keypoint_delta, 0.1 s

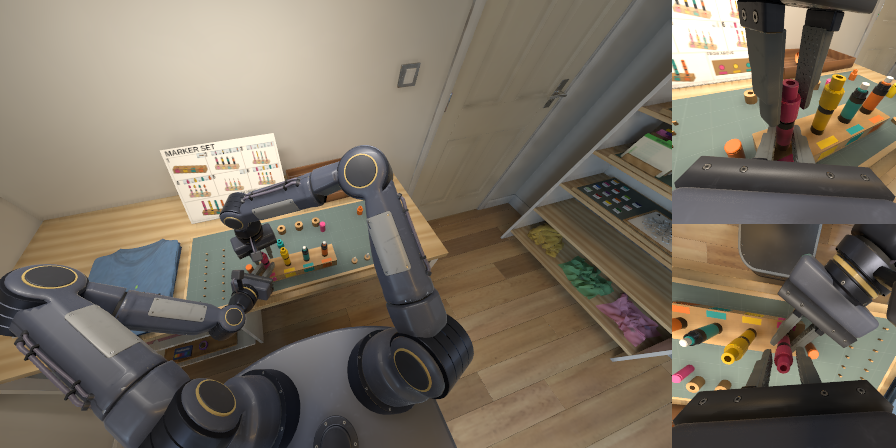R -229 625 348, 0 100 0, -86 0 -51, 33. L -228 678 348, 19 39 90, 98 0 -21, 21. Base. Camera 758, 0 79 61, 100 0 0

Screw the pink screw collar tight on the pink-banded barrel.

R500501501483500516516500482 L500500500496501501505501499 B500500500
